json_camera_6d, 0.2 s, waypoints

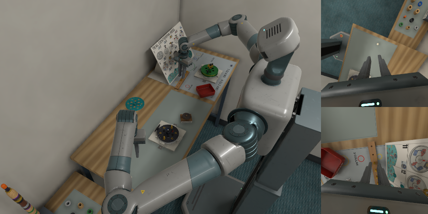R 151 -224 1679, 1 68 74, -71 -51 48, 20. L -128 222 1100, 1 68 73, -100 2 -1, 27. Base. Camera 1139, -1 -68 -73
{"right": {"position": [0.151, -0.224, 1.679], "rotation": [-0.699, 0.530, -0.480, -0.715, -0.511, 0.478], "gripper": 0.020}, "left": {"position": [-0.128, 0.222, 1.100], "rotation": [0.016, 0.732, -0.681, -1.000, 0.017, -0.006], "gripper": 0.027}, "base": [0.000, 0.000, 0.000]}

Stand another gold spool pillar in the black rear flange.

{"right": {"position": [0.152, -0.203, 1.700], "rotation": [-0.699, 0.530, -0.479, -0.715, -0.511, 0.478], "gripper": 0.021}, "left": {"position": [-0.128, 0.222, 1.100], "rotation": [0.016, 0.731, -0.682, -1.000, 0.017, -0.006], "gripper": 0.027}, "base": [0.000, 0.000, 0.000]}
